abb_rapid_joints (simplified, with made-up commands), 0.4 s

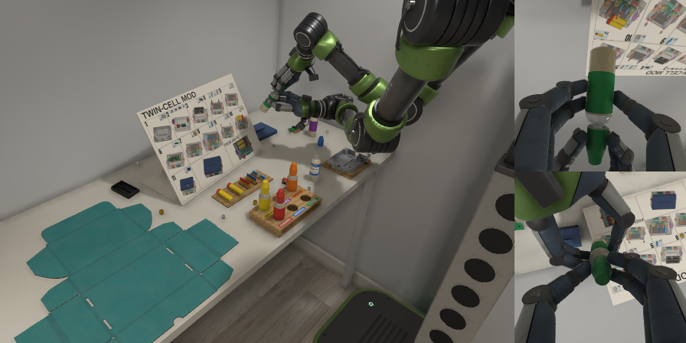R joints -28 23 105 -39 -112 -73, 612 -20 1082, 47 22 -85, -6 97 22, 17, tips 0 -18 145, 12 17 146, -12 16 146. L joints -45 24 58 -91 -105 9, 634 -10 1038, 94 33 6, -33 94 1, 25, tips 0 21 145, 12 -21 146, -12 -20 146. Torso joints 697. Base. Camera -121 891 1545, 55 -61 -57, -73 -69 3
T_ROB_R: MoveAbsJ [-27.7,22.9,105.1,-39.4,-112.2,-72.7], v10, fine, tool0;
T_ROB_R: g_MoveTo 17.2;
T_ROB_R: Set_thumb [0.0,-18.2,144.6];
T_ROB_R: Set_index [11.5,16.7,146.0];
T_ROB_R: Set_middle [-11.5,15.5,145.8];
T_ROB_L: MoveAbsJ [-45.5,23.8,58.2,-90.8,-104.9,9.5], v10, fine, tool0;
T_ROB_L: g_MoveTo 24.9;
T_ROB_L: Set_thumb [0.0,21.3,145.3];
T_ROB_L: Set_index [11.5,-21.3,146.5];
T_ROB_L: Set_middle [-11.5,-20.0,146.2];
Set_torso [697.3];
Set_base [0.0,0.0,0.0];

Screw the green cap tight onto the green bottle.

T_ROB_R: MoveAbsJ [-26.6,19.6,110.2,-32.7,-101.7,-94.7], v80, fine, tool0;
T_ROB_R: g_MoveTo 34.4;
T_ROB_R: Set_thumb [0.0,-25.5,145.7];
T_ROB_R: Set_index [11.5,24.7,146.0];
T_ROB_R: Set_middle [-11.5,26.2,146.9];
T_ROB_L: MoveAbsJ [-41.1,17.2,67.8,-92.1,-87.4,1.4], v100, fine, tool0;
T_ROB_L: g_MoveTo 10.1;
T_ROB_L: Set_thumb [0.0,6.7,140.3];
T_ROB_L: Set_index [11.5,-7.5,141.6];
T_ROB_L: Set_middle [-11.5,-8.7,142.8];
